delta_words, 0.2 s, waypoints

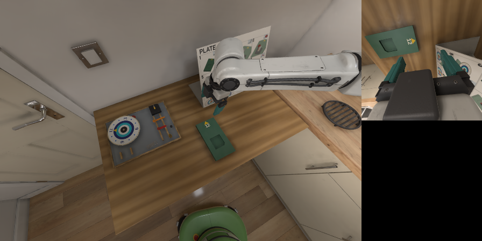R 132 447 302, 0 100 0, -42 0 91, 94. Base. Head -10 64. Camera 597, 0 90 44, 100 0 0

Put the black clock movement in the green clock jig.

R left 9 down 1 away 1 close 24 B500500500
